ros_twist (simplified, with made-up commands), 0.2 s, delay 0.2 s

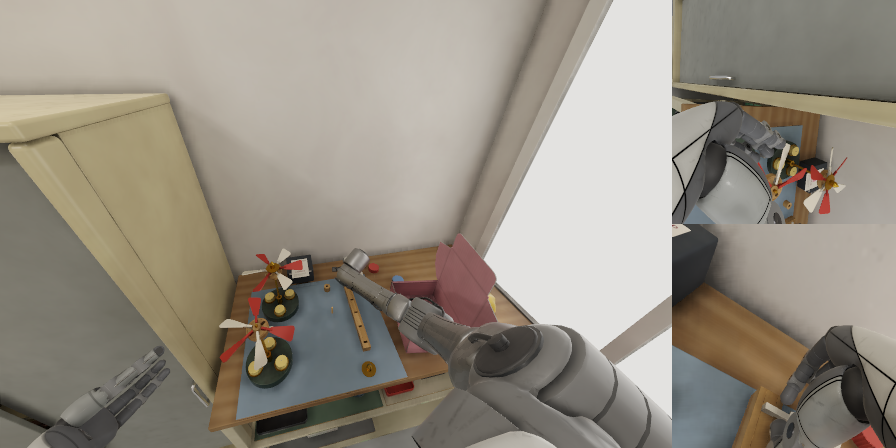R 708 -493 838, 0 0 -100, 88 -47 0, 7, tips 17 34 122, 18 67 124, 7 47 80, -11 44 71. L 466 113 1212, 54 -84 -1, -45 -30 84, 104, tips 9 10 133, 25 -112 135, 6 -113 135, -11 -113 131. Base. Camera 129 -49 1626, 69 -45 -56, -55 -84 0

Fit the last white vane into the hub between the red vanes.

right_twist: {linear: {x: 0.001, y: 0.000, z: -0.002}, angular: {x: 0.00, y: 0.00, z: 0.00}}
right_gripper: {position: 0.004}
right_thumb: {thumb_x: 0.000, thumb_y: 0.015, thumb_z: 0.000}
right_index: {index_x: 0.000, index_y: -0.013, index_z: 0.001}
right_middle: {middle_x: 0.000, middle_y: 0.000, middle_z: 0.000}
right_ring: {ring_x: 0.000, ring_y: 0.000, ring_z: 0.000}
left_twist: {linear: {x: 0.000, y: 0.000, z: 0.000}, angular: {x: 0.00, y: 0.00, z: 0.00}}
left_gripper: {position: 0.104}
left_thumb: {thumb_x: 0.000, thumb_y: 0.000, thumb_z: 0.000}
left_index: {index_x: 0.000, index_y: 0.000, index_z: 0.000}
left_middle: {middle_x: 0.000, middle_y: 0.000, middle_z: 0.000}
left_ring: {ring_x: 0.000, ring_y: 0.000, ring_z: 0.000}
cmd_vel: {linear: {x: 0.000, y: 0.000}, angular: {z: 0.00}}
